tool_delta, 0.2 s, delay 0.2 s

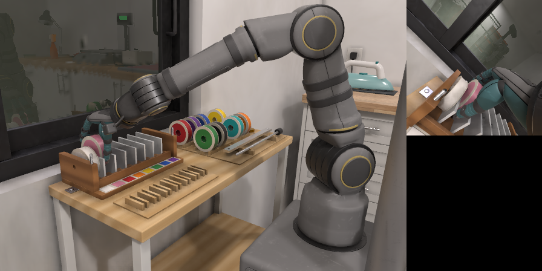R -239 255 711, -29 93 21, -75 -36 55, 70, tips 13 -1 105, 18 81 106, 3 81 105. Base. Camera 322, 1 30 95, 100 -2 0

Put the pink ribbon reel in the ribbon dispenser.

R500492519500500500485t501514501i499494502m500493500 B500500500
